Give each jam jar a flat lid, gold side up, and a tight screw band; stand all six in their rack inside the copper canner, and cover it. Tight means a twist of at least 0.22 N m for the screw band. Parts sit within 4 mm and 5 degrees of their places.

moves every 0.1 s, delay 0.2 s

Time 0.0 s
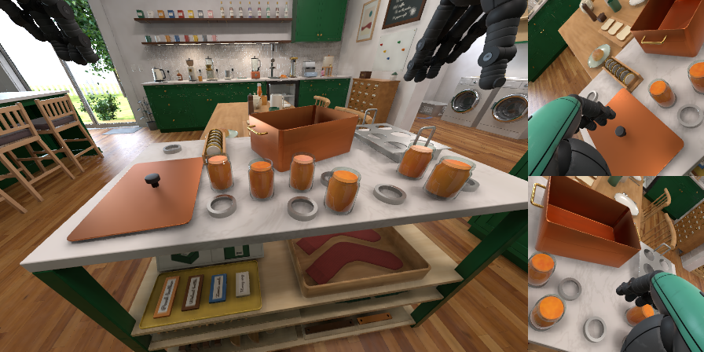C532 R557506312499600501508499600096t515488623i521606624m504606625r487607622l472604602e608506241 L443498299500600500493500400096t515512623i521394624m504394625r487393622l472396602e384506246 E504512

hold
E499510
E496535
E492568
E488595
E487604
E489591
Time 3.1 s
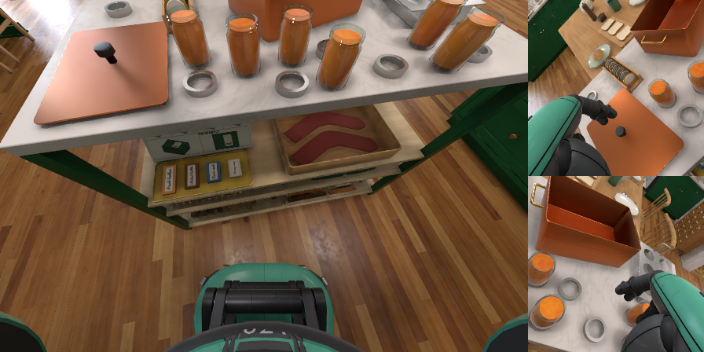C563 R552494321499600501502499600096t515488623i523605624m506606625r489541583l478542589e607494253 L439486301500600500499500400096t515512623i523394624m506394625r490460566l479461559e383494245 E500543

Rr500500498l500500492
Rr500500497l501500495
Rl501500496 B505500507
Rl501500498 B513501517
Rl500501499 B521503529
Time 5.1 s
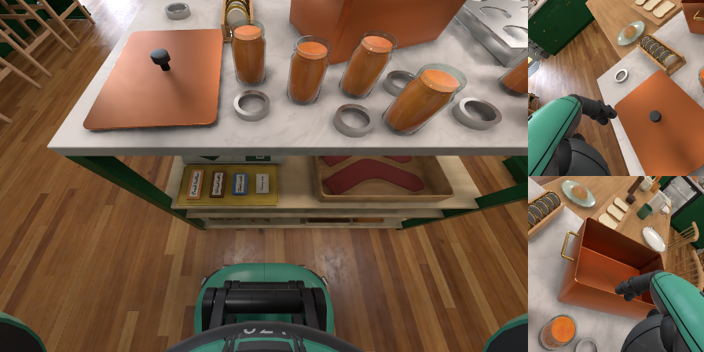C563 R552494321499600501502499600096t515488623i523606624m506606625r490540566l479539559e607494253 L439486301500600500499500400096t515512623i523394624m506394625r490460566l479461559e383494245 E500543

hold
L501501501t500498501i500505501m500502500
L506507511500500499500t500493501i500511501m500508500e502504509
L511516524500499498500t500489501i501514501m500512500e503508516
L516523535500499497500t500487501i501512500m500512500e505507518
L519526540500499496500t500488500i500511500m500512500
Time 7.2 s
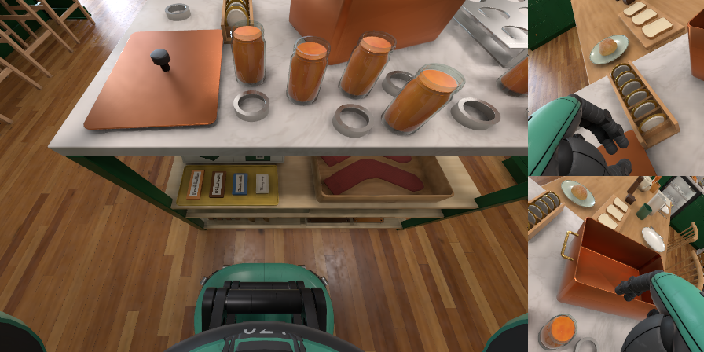C563 R552494321500600501502499600096t515488623i523606624m506606625r490540566l479539559e607494253 L472531368521598500504499400012t516466623i523440624m506439625r490459565l479461559e411507281 E500543

L513518528t499506503i501496502m500497502r500500502l500500502e525507511
L507510516t499511504i501494502r500500502l500500502
L502502506r500500502
L500499501501499499500r500500501l500500501
Lm500499500
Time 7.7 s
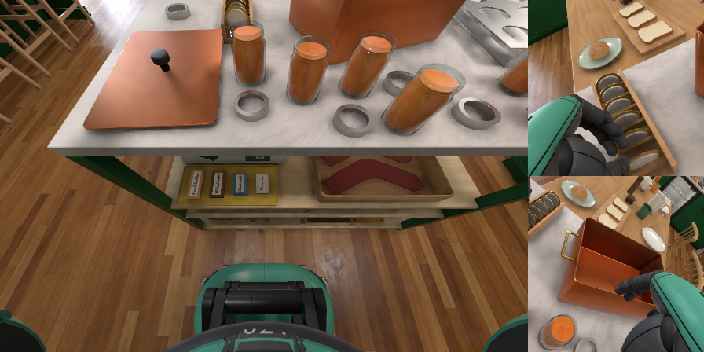C563 R552494321499600501502499600096t515488623i523606624m506606625r490540566l479539559e607494253 L479541382525597500505499400014t515467624i524438625m506439625r490460565l478461559e422510286 E500543

hold
hold
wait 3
L500499499
L500498499
hold
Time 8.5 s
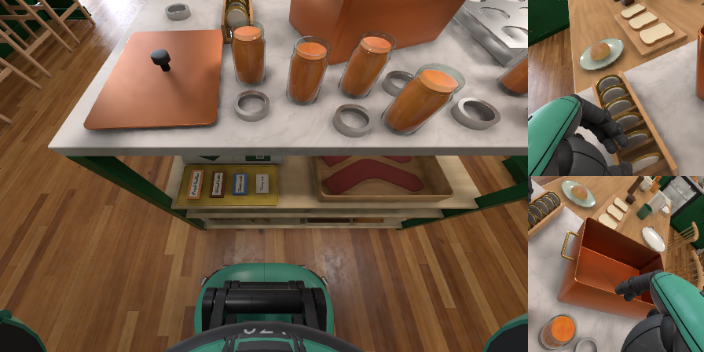C563 R552494321499600501502499600096t515488623i523606624m506606625r490540566l479539559e607494253 L479540382526597501506500400016t515469625i524438625m506438625r490460566l478461560e421510286 E500543

L500499500
hold
L500501500
L501509498502500500500
L502519497504500501500t500497500i500502500m500502500
L503523498t500494500i500505500m500505500
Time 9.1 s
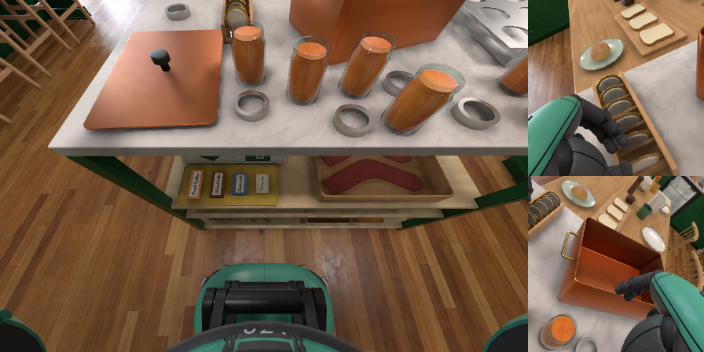C563 R552494321499600501502499600096t515488623i523606624m506606625r490540566l479539559e607494253 L479540382526597501506500400016t515469625i524438625m506438625r490460566l478461560e421511286 E500543

L504521499502500500500t500494500i500505500m500505500
L504513500t500494500i500506500m500505500
L502505500t500495500i500506500m500505500
Lt500495500i500506500m500505500
Lt500497499i500502499
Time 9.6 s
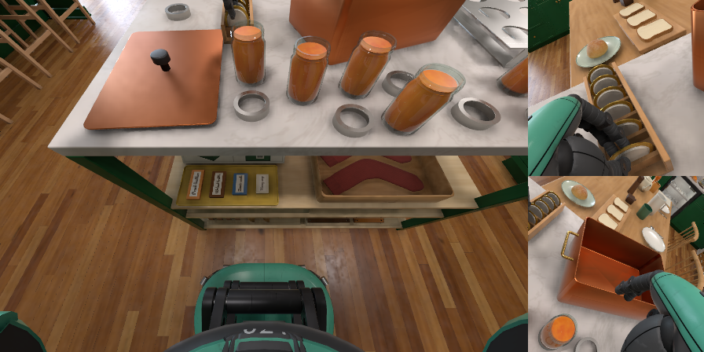C563 R552494321499600501502499600096t515488623i523606624m506606625r490540566l479539559e607494253 L480550381525597505505504400002t515462625i524445626m506444626r490460566l478461560e418514286 E500543

Lt501492497i499503498m500502498l501500499
Lt501486495i498505498m500504497r500500497l501500497
Lt502482493i498507497m500506496
Lt501484494i498508497r500500497l501500497
R497500500500499502500 Li498509497r500500497l501500498
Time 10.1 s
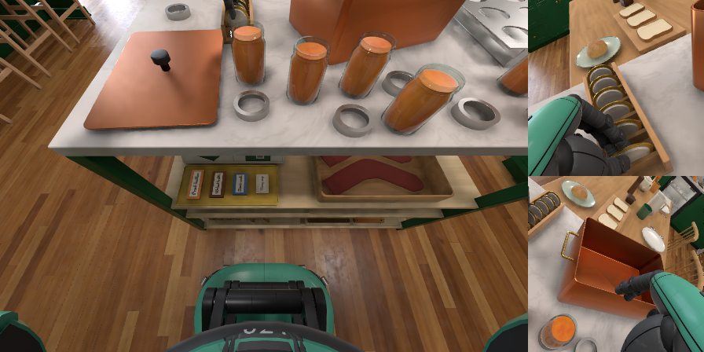C563 R552494321499600501502499600096t515488623i523606624m506606625r490540566l479539559e607494253 L480550381526597505506504400000t515460625i524445626m506445625r490460564l479461558e418515286 E500543

R493502501500497505500 Lm499507497l500500498
R489503501499496508500 Lr500500497l500500498
R486504501499495510500e503504499
R482504502499494513500e504505498 Lr499500497l500499498
R479503501499493517500e506508498
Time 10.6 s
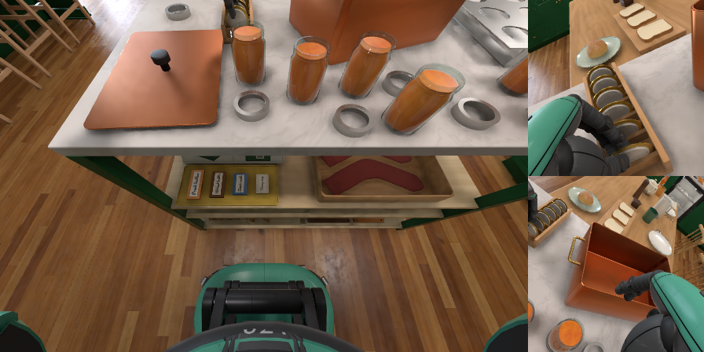C563 R547495321490599500496500600096t515488623i523606624m506606625r490540566l479539559e608496254 L480550381526597505506504400000t515460624i523446626m507445625r491460559l479461554e418515286 E500543

R476501500498493520500e506510499
R474498499498493523500e507510498 Lr500499499l500499499
R472495499497493527500e508512497
R472489498497494530500e508513497
R474484498495495533500e509515496 Lt502485495r500499499l500499499
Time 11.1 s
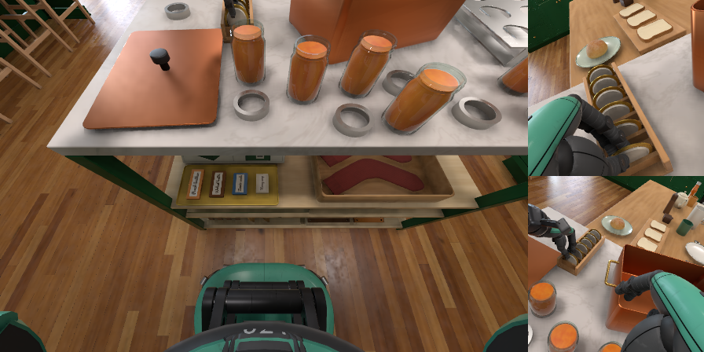C563 R535495322459591494485499599096t515488623i523606624m506606625r490540566l479539559e611500253 L480550381526597505506504400000t515460624i523446626m507445625r490460557l478459552e418514286 E500543

R478476499494497537500e509514495
R484469501493499540500e509515495
R491464503491501542500e510517493 Lr500498499
R498461506487503545500e510517492
R502460507478505549500e509514491
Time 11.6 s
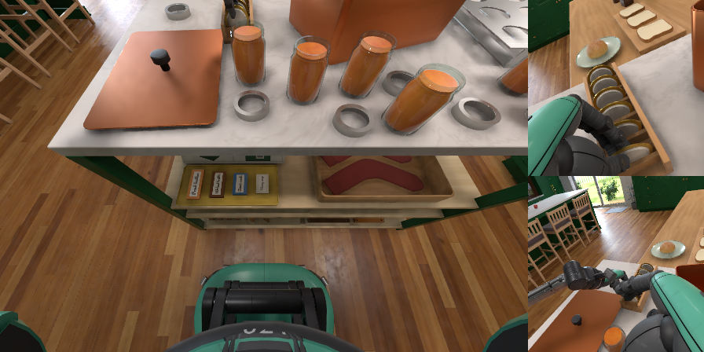C563 R521482321414549484480496598096t515488623i523606624m506606625r490540566l479539559e615507251 L480550381526597505506504400000t515460625i523446626m507445625r490458556l478458551e418515286 E500543

R501463505465503551500e507510492
R495473502453498549500e504504494
R490485500447494544500
R487494500445491540500
R488499502444490538500
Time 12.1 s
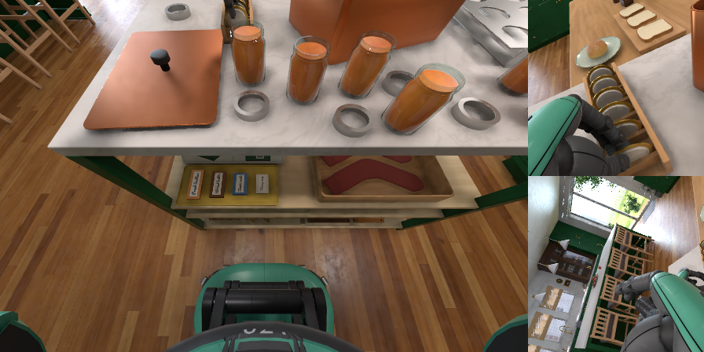C563 R520460324413451491469540586096t515488623i523606624m506606625r490540566l479539559e618511247 L480550381525597505506504400000t515460625i523446626m507445625r490457556l478458551e418514286 E500543

R490504506443490537500
R493508508443490537500
R494513511442492537500
R497518514441494538500
R500519516440498540500
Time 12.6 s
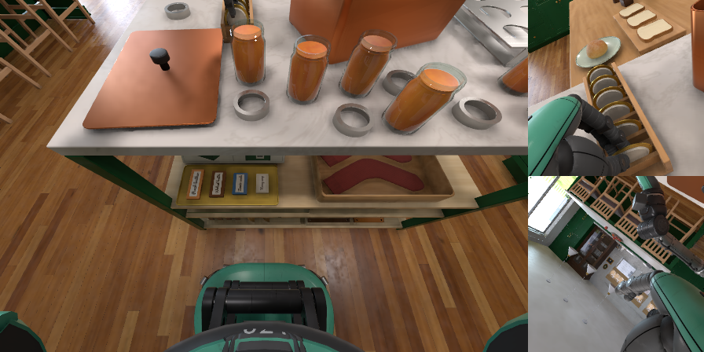C563 R517462330459424551420556519096t515488623i523606624m506606625r490540566l479539559e617508248 L480550381525597505506504400000t515460625i523446626m507445625r490457556l478458551e418514286 E500543

R506518521442503541500
R512511524447509539500
R517505524453513536500e489491513
R518502519458515531500e488493515
R516506512459515528500e487493515
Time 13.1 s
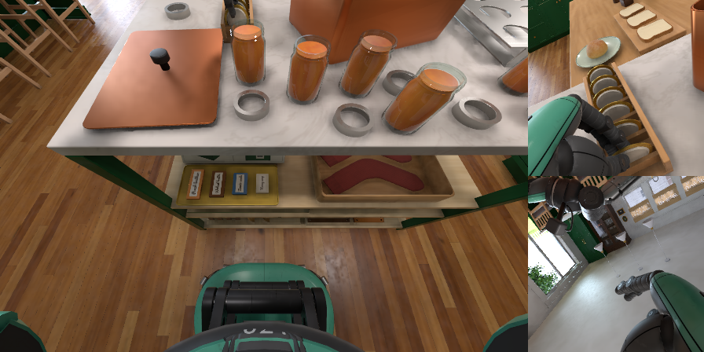C563 R522471342498481598400496497096t515488623i523606624m506606625r490540566l479539559e613503251 L480550381525597505506504400000t515460625i523446626m507445625r490457556l478458551e418514286 E500543

R512512503459514525500e488493513
R509518495460513523500e490495511
R510524489461513521500e492497509
R513529485461515519500 L500500499
R516530483463517518500
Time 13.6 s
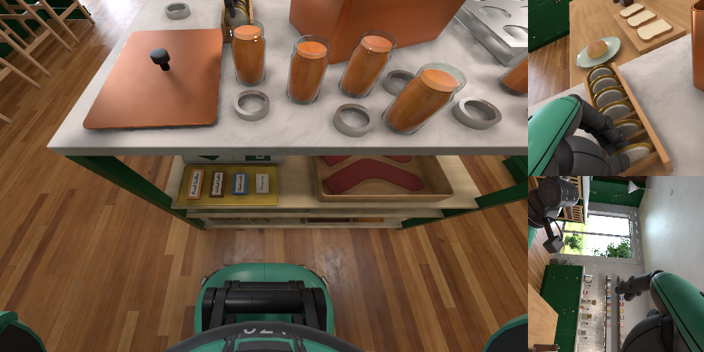C563 R530483343513561578418462543096t515488623i523606624m506606625r490540566l479539559e608501258 L480550381526597505506504400000t515460625i523446626m507445625r490457556l478458551e418514286 E500543

R517530482467519516500
R518528483470520513500
R518524484474519510500
R516520485478517508500
R514516487482515507500
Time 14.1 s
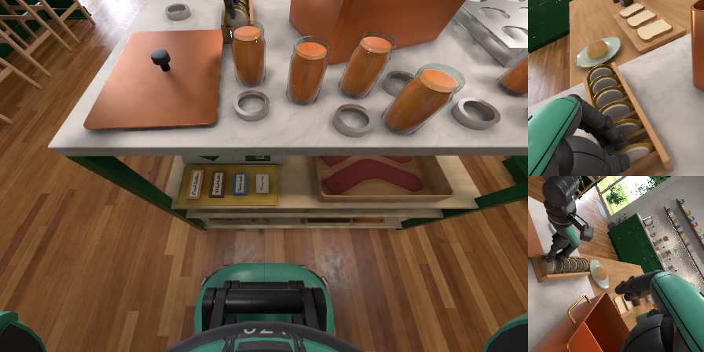C563 R537498334507594532446477581096t515488623i523606624m506606625r490540566l479539559e608501258 L480550381526597505506504400000t515460625i523446626m507445625r490457556l478458551e418515286 E500543

R511513488485513505500
R509510490488510503500
R506507493491508502500
R504504496494505501500
hold
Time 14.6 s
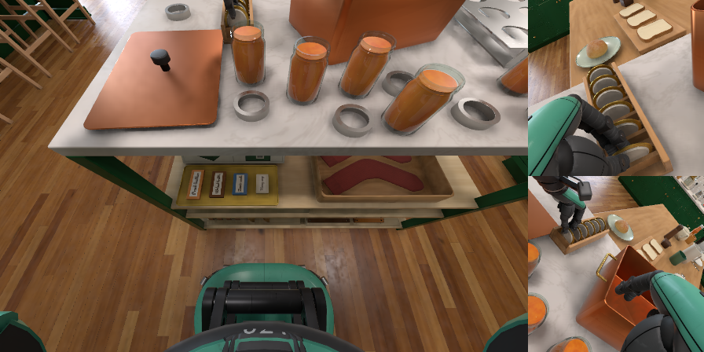C563 R543506326501600504468497595096t515488623i523606624m506606625r490540566l479539559e609502257 L480550381526597505506504400000t515460625i523446626m507445625r490457556l478458551e418515286 E500543

R500500499
hold
R500499499
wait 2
L500483499500499500500
L500467498
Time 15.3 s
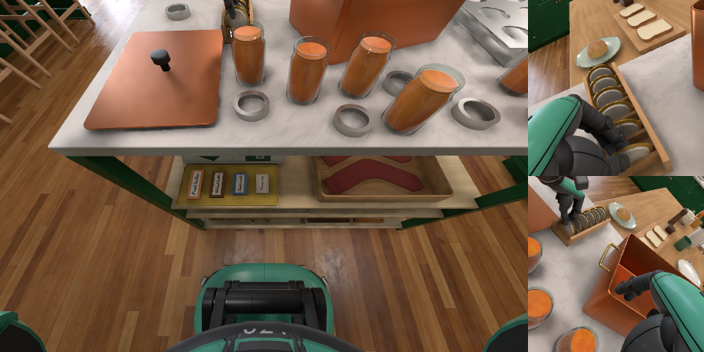C563 R544507325500600500471500596096t515488623i523606624m506606625r490540566l479539559e609502257 L480550381526597505506504400000t515460625i523446626m507445625r490457556l478458551e418515286 E500543

L500459498
L501467498499500500500e509485499
L500480500e507488499
Re500503502 L500493500
L500499500
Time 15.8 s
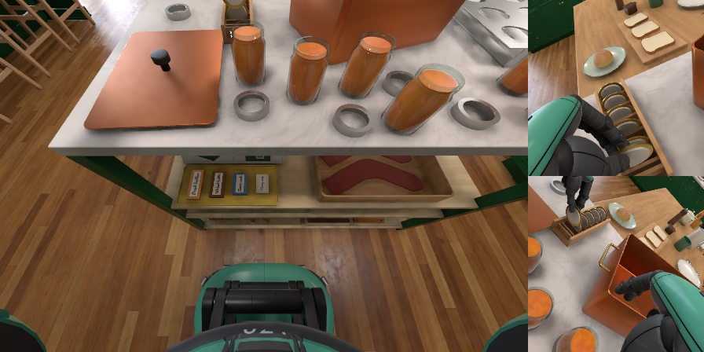C563 R544507325500600500471500596096t515488623i523606624m506606625r490540566l479539559e609502257 L480535381526597505507503400000t515460625i523446626m507445625r490457556l478458551e421508286 E500543

hold
R500500500 L500500500
hold
R500501500e501497497 L500501500e500498499
Re502493495 Le501494498
R500500499e503490494 L500500500e502491497
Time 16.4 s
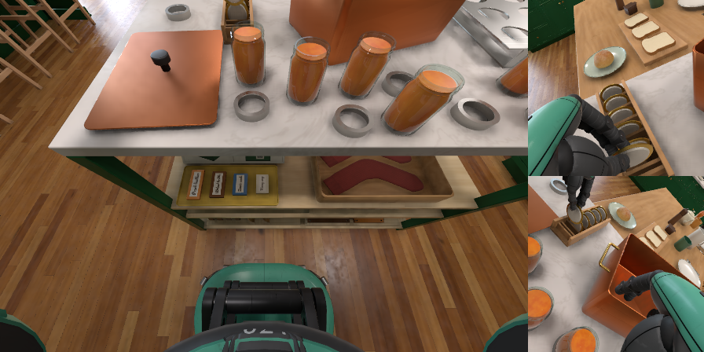C563 R544507325500600500471500596096t515488623i523606624m506606625r490540566l479539559e609503258 L480535381526597505507503400000t515460625i523446626m507445625r490457556l478458551e421508286 E500543

Re504488493 Le503489496
Re504487492 L500502499e503489495
Re504484491 Le503487495
Re503483490 Le504487495
Re503484491 Le505487495
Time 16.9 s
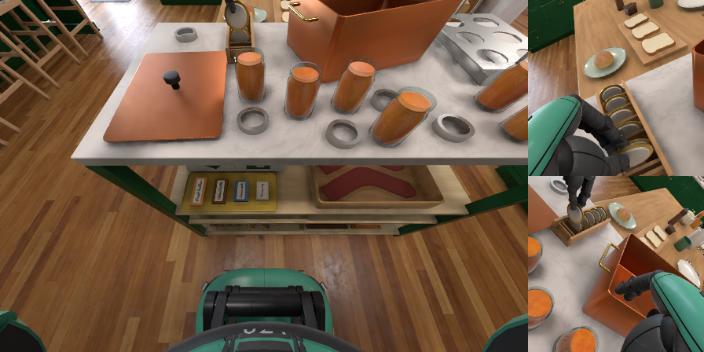C559 R544519331500600500471500596096t515488623i523606624m506606625r490540566l479539559e610508260 L480547387526597505507503400000t515460625i523446626m507445625r490457556l478458551e423514289 E500543

Re503483491 Le506486495
Re503483491 Le506487495
Re502484492 L500500499e506488495
R500500499e502484493 Le507488495
Re502482492 Le508487495
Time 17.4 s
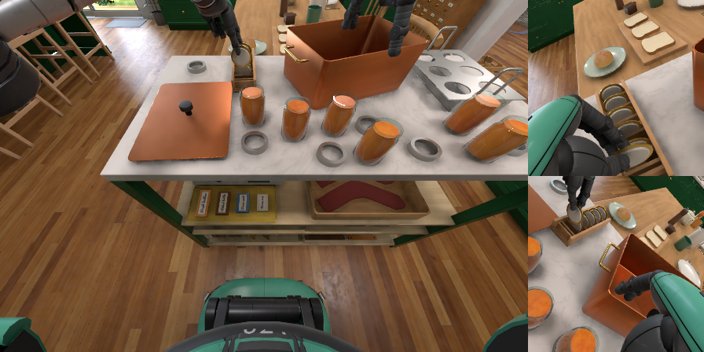C556 R544532337500600500471500596096t515488623i523606624m506606625r490540566l479539559e611512261 L480560393526597505507503400000t515460625i523446626m507445625r490457556l478458551e426520292 E500543

Re501482492 L500499500e509487495
Re501485494 Le508489496
R499499499e501489496 Le506492496
Re500493498 L500500500
L500498500
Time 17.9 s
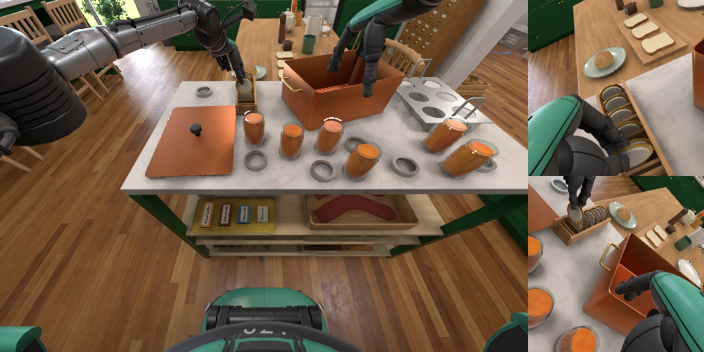C552 R544545343500600500471500596096t515488623i523606624m506606625r490540566l479539559e612517264 L481573398525597505506503400000t515460625i523446626m507445625r490457556l478458551e430527296 E500543

hold
hold
hold
L500498500
hold
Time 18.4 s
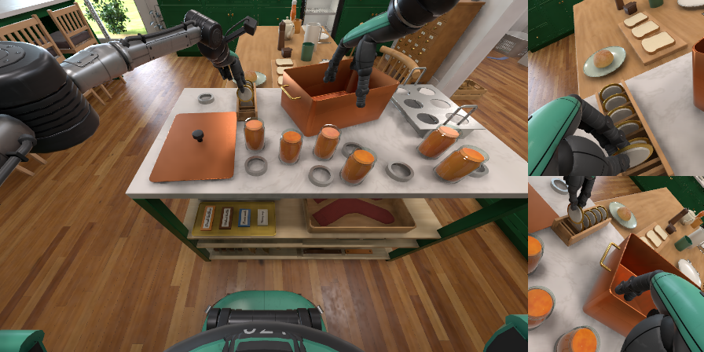C552 R544548344500600500471500596096t515488623i523606624m506606625r490540566l479539559e612519264 L481575399525597505507503400000t515460625i523446626m507445625r490457556l478458551e431529296 E500543

R502500499t500502501i500495501m500498500 L501498498501500500500
R512506497500494501500t500505501i500492501m500495500 L506494489506502500500
R524515494500486501500t500504501i500493501 L511490476512504500500
R535522490500479500500t500506501i501496500m500495500 L517489463517506500500
R542526488500476500500t500505500m500495500e520516468 L522490454520508500500
R546529488500473501500t500503501m500499500 L526493449522510500500
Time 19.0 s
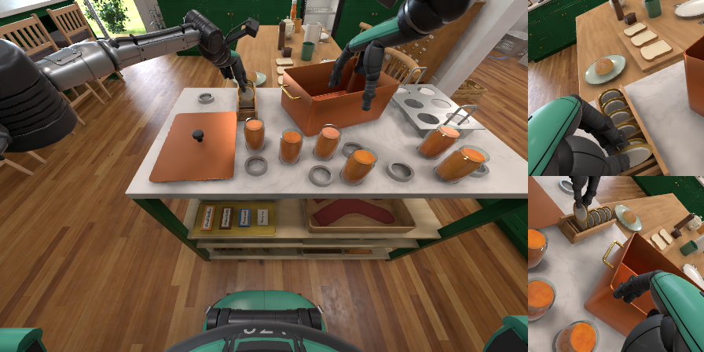C552 R552553341500600500455500589091t515493624i523597626m506601625r490540566l479539559e617524257 L485572391526595518502518402000t515460625i523446626m507445625r490457556l478458551e418526292 E500543

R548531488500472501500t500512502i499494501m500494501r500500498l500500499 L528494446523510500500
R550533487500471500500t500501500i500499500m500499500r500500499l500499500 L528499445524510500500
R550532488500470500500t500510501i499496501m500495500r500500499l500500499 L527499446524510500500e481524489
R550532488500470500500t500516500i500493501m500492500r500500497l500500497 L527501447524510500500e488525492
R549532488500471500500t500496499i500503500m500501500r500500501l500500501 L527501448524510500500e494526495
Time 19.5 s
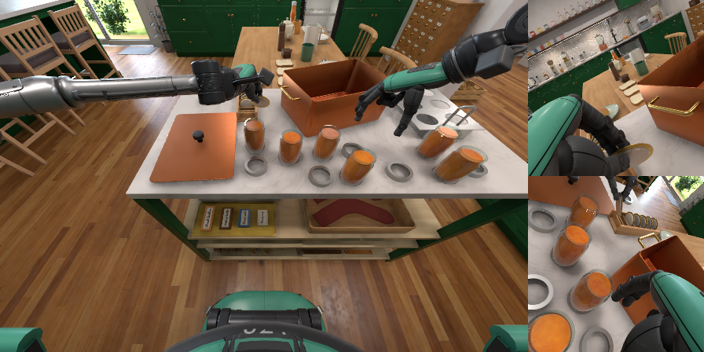C552 R577570335500600500417500557078t515502626i524593626m506596626r490540565l479539559e623531245 L498570365532580551486557419000t515460625i523446626m507445625r490457556l478458551e402533285 E500543

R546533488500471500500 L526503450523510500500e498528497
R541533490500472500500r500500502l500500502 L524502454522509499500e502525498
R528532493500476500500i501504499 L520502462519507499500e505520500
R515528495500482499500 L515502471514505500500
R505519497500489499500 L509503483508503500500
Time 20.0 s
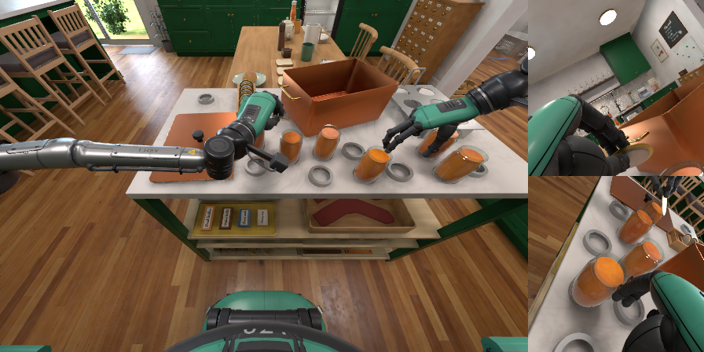C552 R598586329499600500401499515082t515498625i523595626m506596626r490540566l478539560e622535248 L510569343542557571477582447000t515460625i523446626m507445625r490457556l478458551e401544284 E500543

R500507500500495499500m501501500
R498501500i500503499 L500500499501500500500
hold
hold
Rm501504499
